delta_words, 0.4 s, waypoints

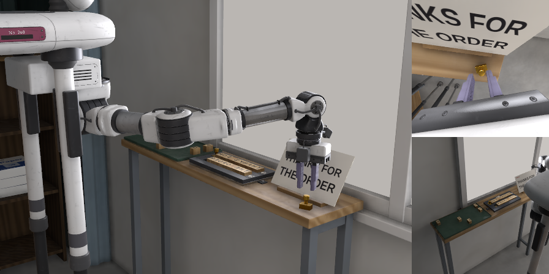R 278 495 1387, 1 100 1, 85 0 -53, 28. Base. Camera 564, 0 25 97, 100 0 0

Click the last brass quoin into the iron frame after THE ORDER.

R left 1 down 41 near 5 tipaway 0
